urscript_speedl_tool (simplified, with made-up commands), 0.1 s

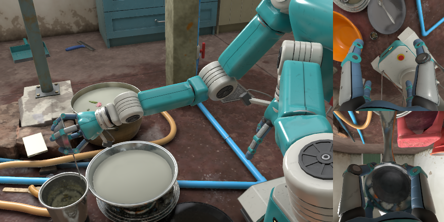R -304 533 689, -92 35 -19, -9 -64 -76, 55, tips 0 -40 122, 30 0 121, 0 28 122, -30 0 121. L 246 453 546, 0 100 0, -32 0 95, 126, tips 0 73 123, 73 0 123, 0 -73 123, -73 0 123. Camera 895, -1 54 84, 100 1 0

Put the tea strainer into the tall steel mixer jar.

right: speedl(in_tool([0.014, 0.013, 0.041, -0.14, -0.18, -0.03]), a=5)
right: rq_move(174)
right: set_thumb([0.000, 0.000, 0.000])
right: set_index([0.000, 0.000, 0.000])
right: set_middle([0.000, 0.012, 0.003])
right: set_ring([0.000, 0.000, 0.000])
left: speedl(in_tool([0.000, 0.000, 0.000, 0.00, 0.00, 0.00]), a=5)
left: rq_move(0)
left: set_thumb([0.000, 0.000, 0.000])
left: set_index([0.000, 0.000, 0.000])
left: set_middle([0.000, 0.000, 0.000])
left: set_ring([0.000, 0.000, 0.000])
